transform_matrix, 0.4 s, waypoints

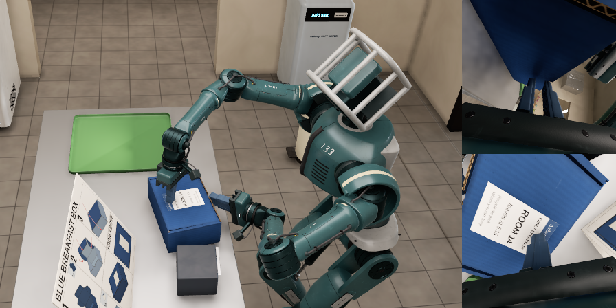R 558 -2 948, 7 8 -99, 56 82 10, 0. L 421 -19 918, 76 -64 -12, 19 4 98, 14. Base. Camera 671 1283 2171, -17 -76 -63, -98 16 7
right matrix: -0.824 0.563 0.067 0.558 0.567 0.820 0.081 -0.002 -0.009 0.104 -0.994 0.948; gripper: 0.000
left matrix: 0.626 0.190 0.756 0.421 0.765 0.037 -0.643 -0.019 -0.150 0.981 -0.122 0.918; gripper: 0.014
base: 0.000 0.000 0.000

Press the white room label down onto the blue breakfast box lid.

right matrix: -0.825 0.563 0.056 0.529 0.566 0.821 0.077 -0.008 -0.002 0.095 -0.995 0.942
left matrix: 0.624 0.190 0.758 0.422 0.767 0.037 -0.641 -0.018 -0.150 0.981 -0.123 0.918
